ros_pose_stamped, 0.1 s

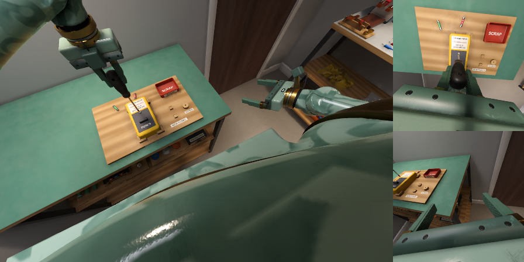R 350 -391 118, 82 35 -44, 40 -91 2, 110. L 499 60 238, 0 0 -100, -8 -100 0, 31. Camera 125 -26 536, 37 -18 -91, -44 -90 0
right_pose: {position: {x: 0.3504, y: -0.3906, z: 0.1183}, orientation: {x: -0.830, y: -0.180, z: -0.519, w: 0.101}}
right_gripper: {position: 0.1100}
left_pose: {position: {x: 0.4995, y: 0.0601, z: 0.2378}, orientation: {x: -0.999, y: 0.042, z: 0.002, w: 0.002}}
left_gripper: {position: 0.0313}

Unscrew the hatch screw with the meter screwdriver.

right_pose: {position: {x: 0.3503, y: -0.3906, z: 0.1183}, orientation: {x: -0.830, y: -0.179, z: -0.519, w: 0.100}}
left_pose: {position: {x: 0.4999, y: 0.0599, z: 0.2384}, orientation: {x: -0.996, y: 0.090, z: 0.002, w: 0.002}}
left_gripper: {position: 0.0229}
